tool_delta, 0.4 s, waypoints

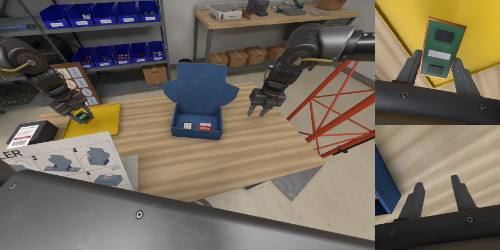R 309 423 377, 1 100 2, 99 0 -11, 44. L -496 461 388, 0 100 0, 44 0 90, 50. Base. Head 10 54. Camera 559, 0 80 59, 100 0 0

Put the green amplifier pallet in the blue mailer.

R500500500 L392554469500500569490 B500500500
